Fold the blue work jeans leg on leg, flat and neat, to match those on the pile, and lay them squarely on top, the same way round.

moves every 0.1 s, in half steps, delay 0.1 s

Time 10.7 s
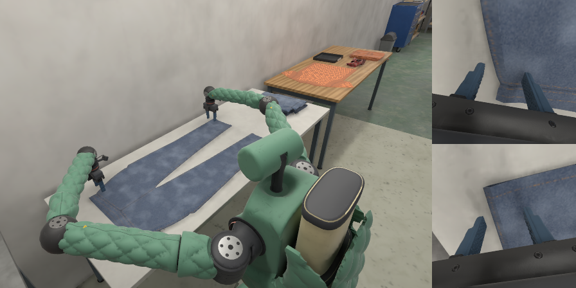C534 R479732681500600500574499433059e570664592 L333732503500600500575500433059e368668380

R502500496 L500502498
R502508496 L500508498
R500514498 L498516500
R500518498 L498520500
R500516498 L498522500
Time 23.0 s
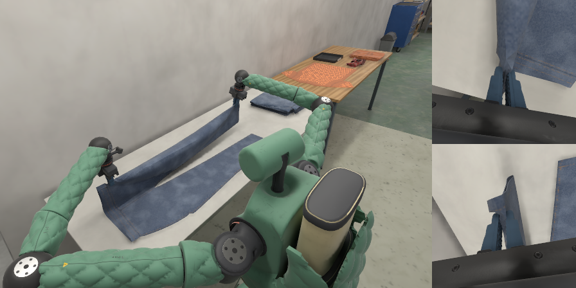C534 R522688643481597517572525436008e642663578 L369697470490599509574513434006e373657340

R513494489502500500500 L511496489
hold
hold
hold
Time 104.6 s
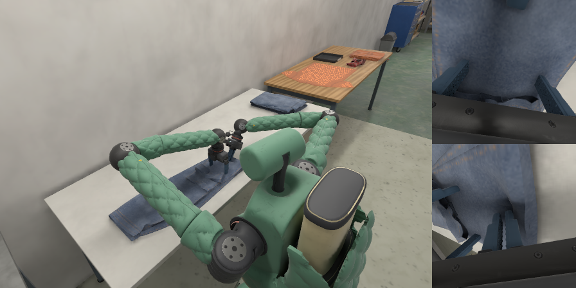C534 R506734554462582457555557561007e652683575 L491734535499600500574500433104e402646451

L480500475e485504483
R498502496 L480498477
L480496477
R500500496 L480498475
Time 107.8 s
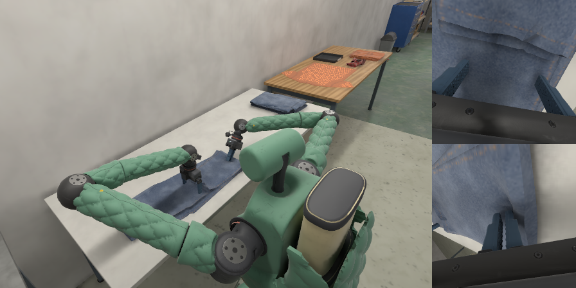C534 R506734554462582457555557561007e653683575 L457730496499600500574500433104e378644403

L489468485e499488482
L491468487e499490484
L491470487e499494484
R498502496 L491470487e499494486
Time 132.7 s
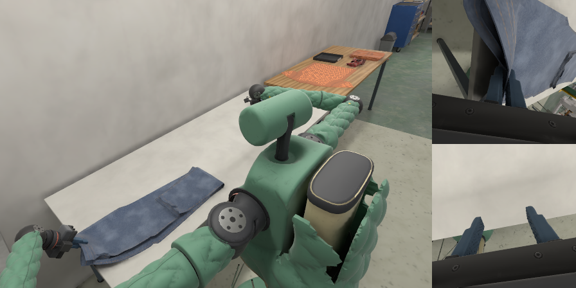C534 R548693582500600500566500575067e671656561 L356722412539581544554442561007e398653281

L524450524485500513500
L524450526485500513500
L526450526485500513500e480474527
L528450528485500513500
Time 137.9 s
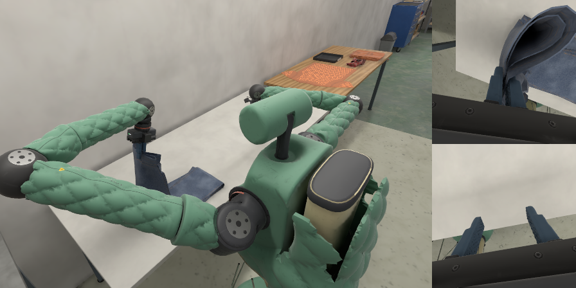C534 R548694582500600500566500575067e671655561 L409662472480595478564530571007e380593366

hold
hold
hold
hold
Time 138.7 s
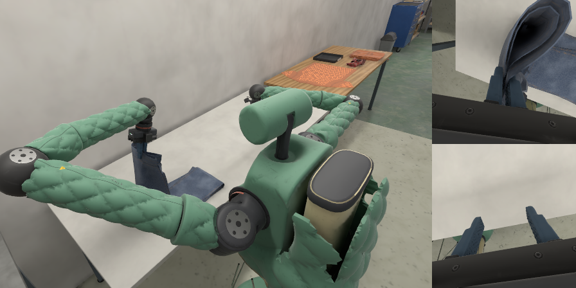C534 R548694582500600500566500575067e672655561 L411663474479595477563531571007e380592367

L530512532
L534516532496500504500e509492569
L536520535496500504500e511492575
L538522537496500504500e513496579
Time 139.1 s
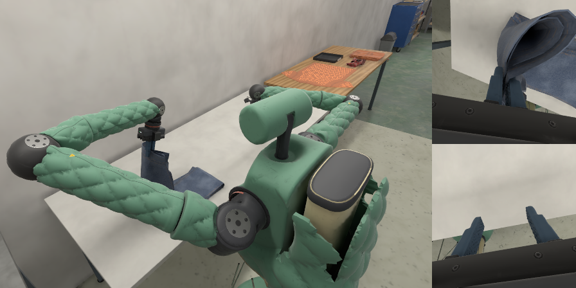C534 R548694582500600500566500575067e671656561 L417666481477594474563535570007e382591379

L538526537496500504500e512500583
L536532537496500506500e514504583
L536536537496500506500e516508587
L536542537494500506500e518514589
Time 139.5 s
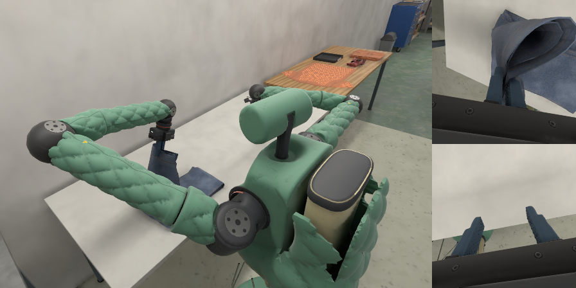C534 R548694582500600500566500575067e671655561 L425673490474592471561539569007e385589394

L536542537493500508500e520514590
L536546535493500508500e522518590
L534544532494500506500e522520586
L532542532494500506500e524524586
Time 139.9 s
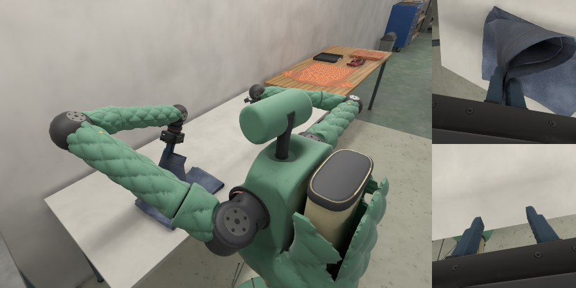C534 R548694582500600500566500575067e671656561 L433684498470589466559546566007e389592412

L532540532493500508500e528522586
L532540530491500507500e532522584
L530536530491500507500
L528534526493500508500
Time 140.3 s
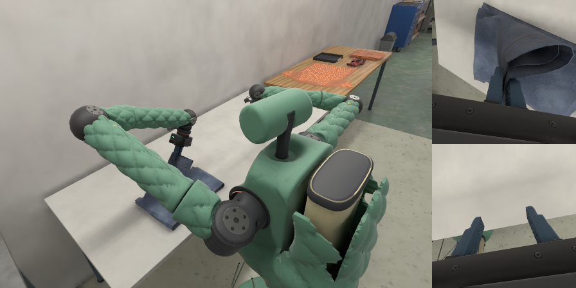C534 R548694582500600500566500575067e671655561 L440693506465585461556553564007e394595428

L524530524496500506500
L521526519496500506500
L517520517496500504500
L511510509
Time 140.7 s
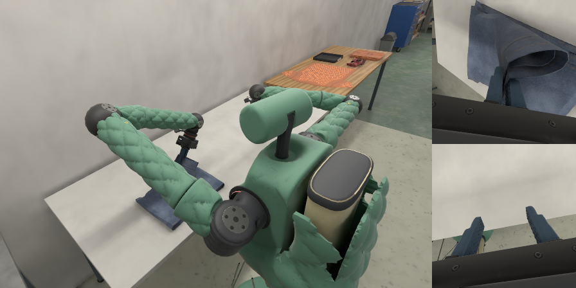C534 R548694582500600500566500575067e671655561 L444700511461582457554558561007e400599440

hold
L500496498500500502500
hold
hold
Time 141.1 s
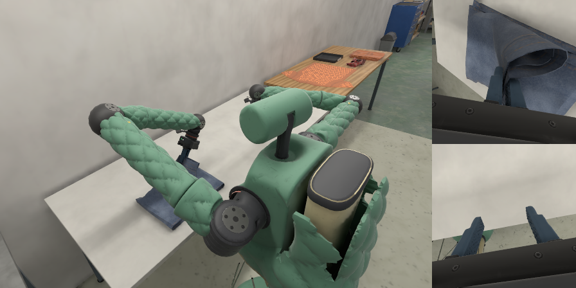C534 R548694582500600500566500575067e671655561 L445701512461581457554559561007e401600443

hold
hold
L500496496
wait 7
L502498498498500500500
L506502502496500502500
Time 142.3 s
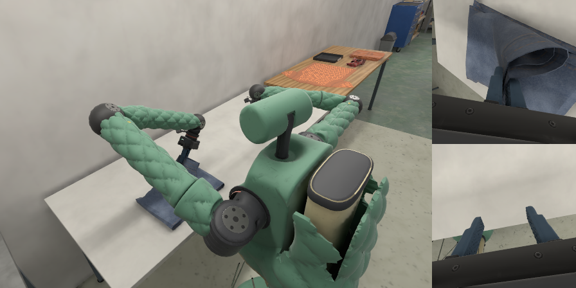C534 R548694582500600500566500575067e671655561 L445701512461581457554559561007e401600443

L509510509496500506500
L513516513493500508500
L517518515491500507500
L519520517489500507500
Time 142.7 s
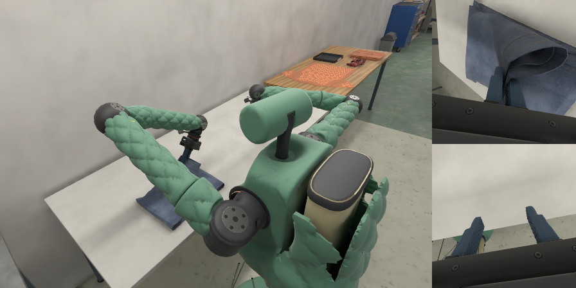C534 R548694582500600500566500575067e671655561 L447703514458578454552562559007e404602448

L521524517489500509500
L523526520489500511500e548526563
L523526522489500511500e552528566
L522526524487500511500
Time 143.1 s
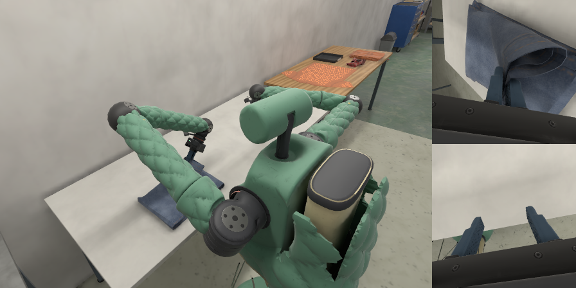C534 R548694582500600500566500575067e671655561 L451709519454571448547570554006e412606459

L523528522485502513500
L523528522485502515500
L523526522485500515500
L521524519485500513500
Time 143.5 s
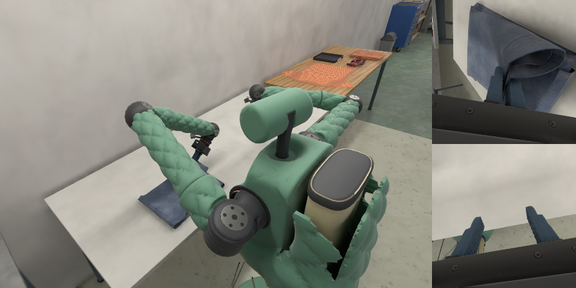C534 R548694582500600500566500575067e671655561 L456716524447561441541579545006e422612471

L521524519485500513500
L521522519487500513500
L519520517487500511500e557542546
L515516513489500509500e557528540
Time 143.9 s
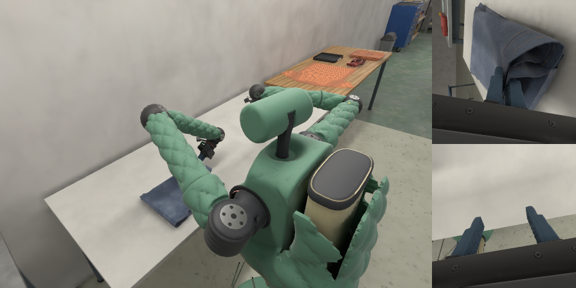C534 R548694582500600500566500575067e671655562 L460722529442549435532587536006e433620481

L511514511491502509500e554522534
L508506507e537516523
hold
hold
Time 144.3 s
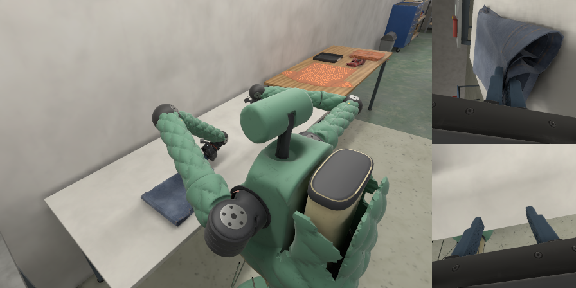C534 R548694582500600500566501575067e671655562 L463725532439541432527591530006e441622486

hold
hold
hold
L498492496500500500504
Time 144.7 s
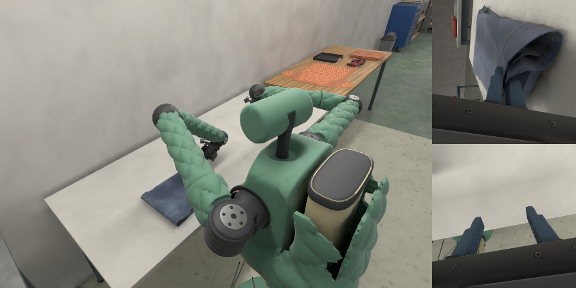C534 R548694582500600500566500575067e671655562 L463725532439541432527591531006e441622486

L496488494500500500515
L496486494
L496486496502500500510
L496488496
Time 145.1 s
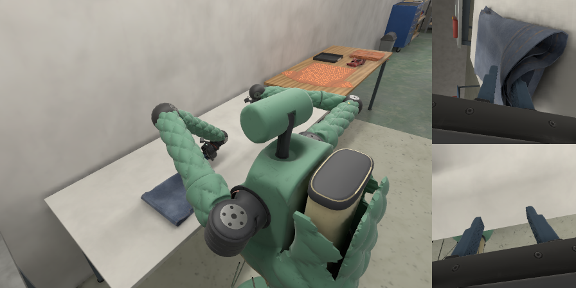C534 R548694582500600500566500575067e671655562 L462723531439541432528591531031e441621486

L494490496502498498507
L494492498
L492494499
L490496503
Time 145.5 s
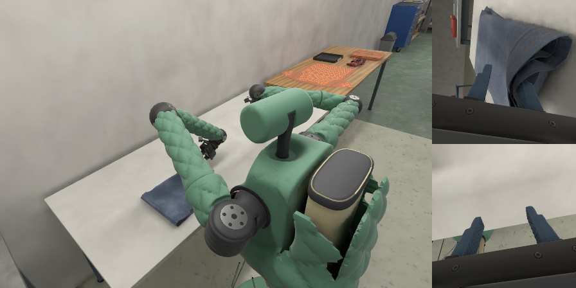C534 R548694582500600500566500575067e671655562 L461722531440543432528590532038e439620484

L483496507502500500503
L479496513502500498500
L477498514
L477498514
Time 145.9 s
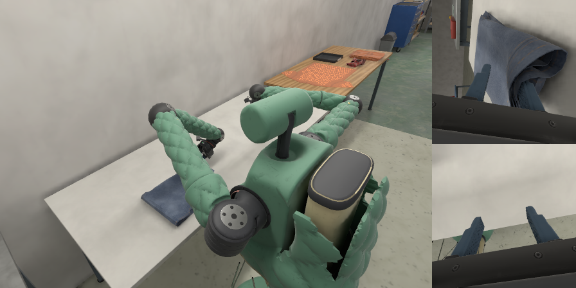C534 R548694582500600500566500575067e671655562 L457722534440544433529590533041e438620484

L477496514e509514509
L479496515502502500500e509512509
L481498515502502498503e507516509
L481498515
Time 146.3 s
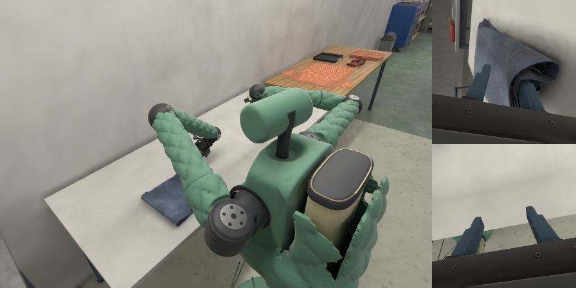C534 R548694582500600500566500575067e671655562 L453722538440544433529590533041e438621484

L481498515
L485498513502500500500
L487500511
L489500509502500498500
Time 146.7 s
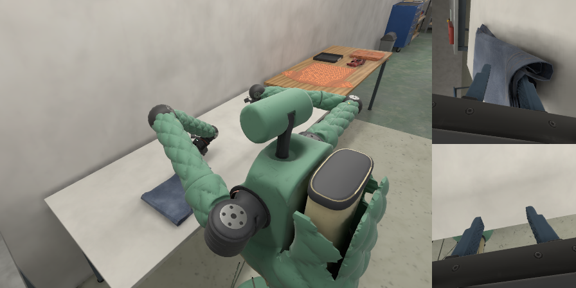C534 R548694582500600500566500575067e671655562 L449722541441545433530589534041e438622484

L493500508502500498500
L501500510504500498500
L507500515
L511502519502500498500
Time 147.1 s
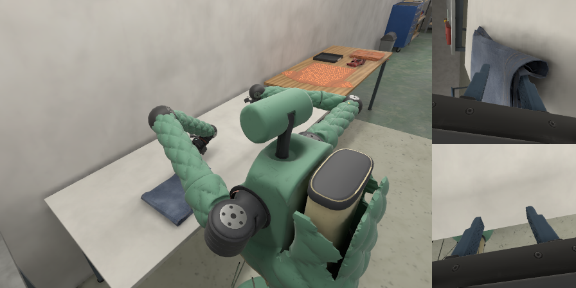C534 R548694582500600500566500575067e671655562 L448723544441547434531588535044e437623484

L515502521504500496500
L517500521e527520518
L517498519504500496500
L519498517504500496500
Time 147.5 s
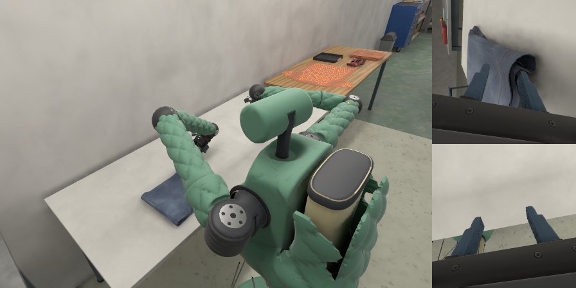C534 R548694582500600500566500575067e671655562 L451724549442549435533587537044e440625486

L519496515504502496500
L521494517504502496500
L519490517506500496500
L519490515506500496500
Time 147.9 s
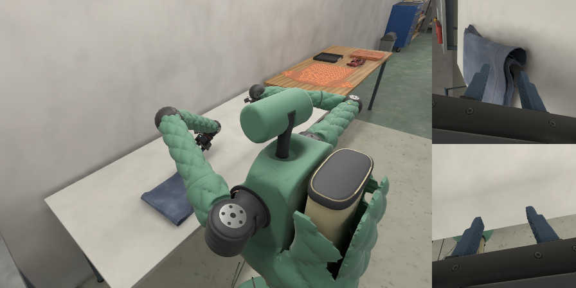C534 R548694582500600500566500575067e671655562 L455723553443553437535585540044e443627488

L517486511504500494500
L515482509506500494500
L514478507509500493500
L514472505511500493500e506490500
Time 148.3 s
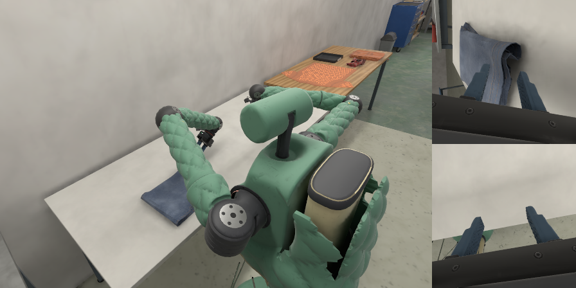C534 R548694582500600500566500575067e671655562 L459720556445558439538582543044e444626488

L514466505511500491500
L514460501509500491500
L512460499509500493500
L506472498
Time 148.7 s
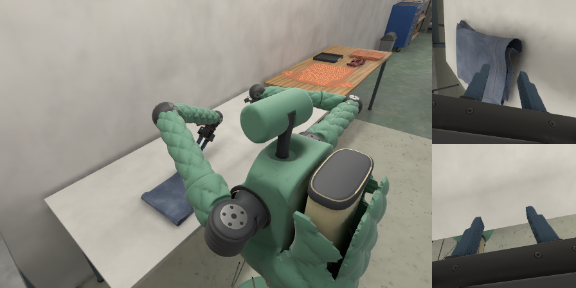C534 R548694582500600500566500575067e671655562 L462714558449566444544575549044e441620486

L502488498502500498500
hold
hold
L497492488500502494503
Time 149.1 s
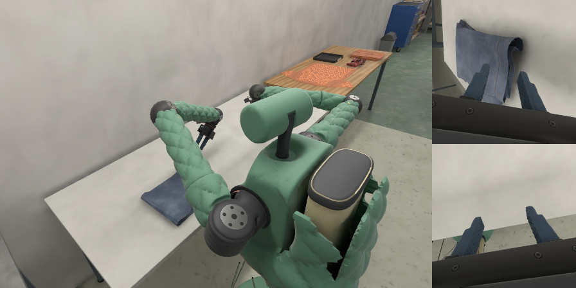C534 R548694582500600500566501575067e671655562 L462712558450567445545574550044e440618484

L493488481503506490505
L488484477505510488500
L488484473505512486503e471488480
L488482471503512484500e469488478
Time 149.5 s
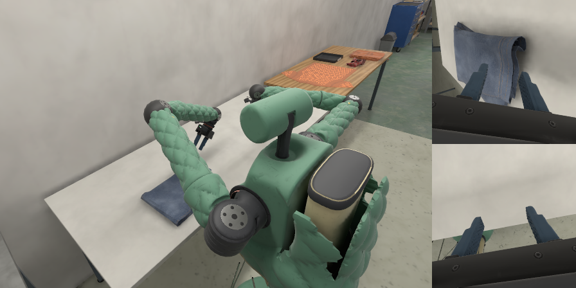C534 R548694582500600500566500575067e671655562 L461710555452572449553570549052e435615481

L488480471503512482503
L486482467505514482500
L486482465505514480504
L485482463505514480500
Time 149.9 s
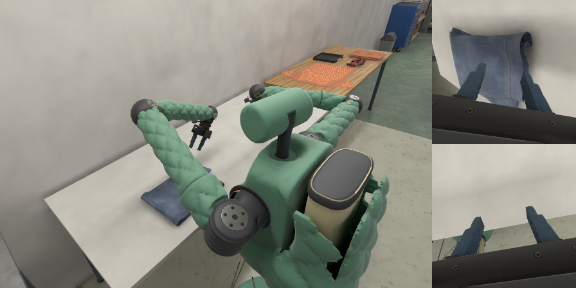C534 R548694582500600500566501575067e671655562 L458706548457579456566561545059e425610473

R498496496500500500497 L483482461506514478504
R493498491498500502500 L483486457506516478500e449500454
R483502485496500506500 L483488457506518478504
R477506480491500507500 L483490455506518478500
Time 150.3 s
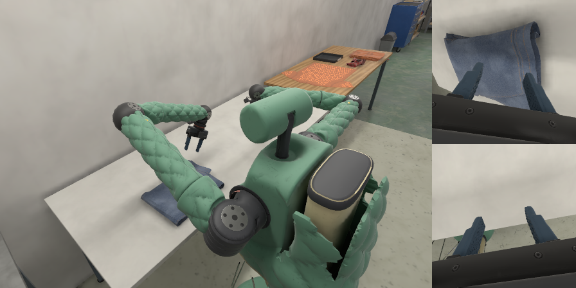C534 R547694581499600499566502575064e671655562 L454704540465587464579547539067e413608461

R475506478491500507500 L481494453506520478504
R472508476491500507500 L480496448505524480500
R470508474489500509497 L478496444505526484505
R468508472489500511500 L478496440505528484500e452510439
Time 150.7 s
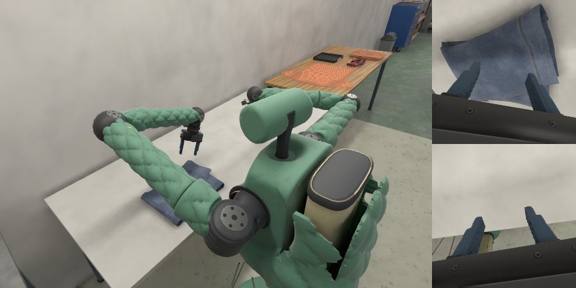C534 R541696577493599492566511574061e669654563 L450703530473593473591533526076e400609447

R466510472487500511500 L480498436505528484504e452510435
R462512469487500511500 L478498434505530484500e451516428
R460512469487500511497 L478498436505530484505e453518427
R460514469487500513500 L478498436505528484500
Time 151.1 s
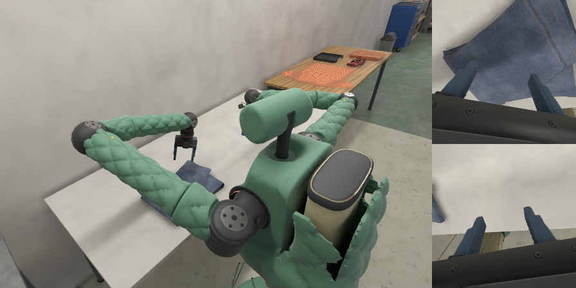C534 R533699571485597483565523573058e667653565 L445703517479596482597522506085e389610430

R460514469487500513500 L480496436505528484504
R458518467485500513500 L480498436505530484500
R458516465487500513496 L480498440505528484504
R456518465485502513500 L480498444503528484500
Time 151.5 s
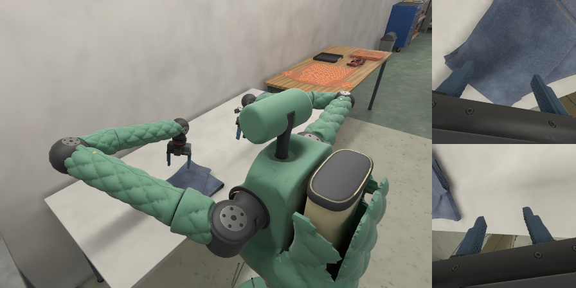C534 R524703565477593473562536570054e663652568 L441703504488599490598511485093e379614412

R454518467485502513500 L482496449505528486500e475524432
R454518467485500515500 L483500455505526490500e482516443
R458518467485500515497 L485504459502522494504e487518457
R458520467485500515500 L487508461500520496500
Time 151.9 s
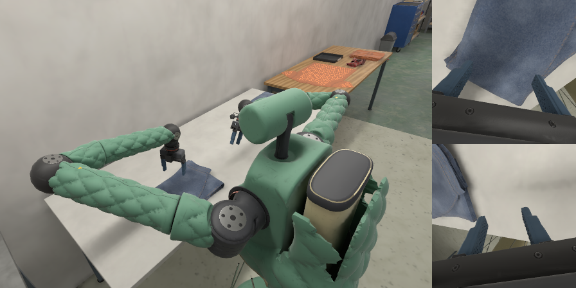C534 R514708558467587463558549565051e659651571 L437703494495600495594503467097e373618395

R456520467485500515500e464490522 L487510461502520496500
R456520469485500515500e462492521 L487514463502520496500
R458520469487500513497e460496523 L486516467502518496503
R460522471487500513500e464496522 L488518469502518498500
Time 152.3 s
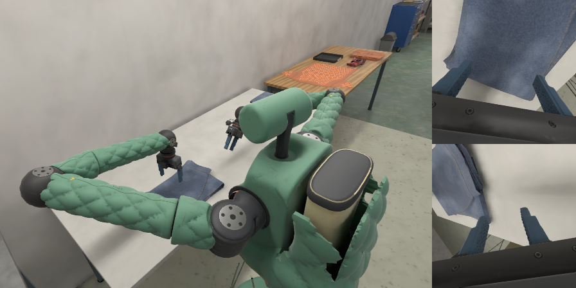C534 R505713552459579454552562559048e653650575 L434706487497600497588501453100e371622385

R464518471487500511500e460498523 L490516473502516498500
R466518474487500511500e460504521 L490520473502516498500
R466520474487500511500e462502521 L492520475502516498503
R468518476489502511500 L492518477502514498500
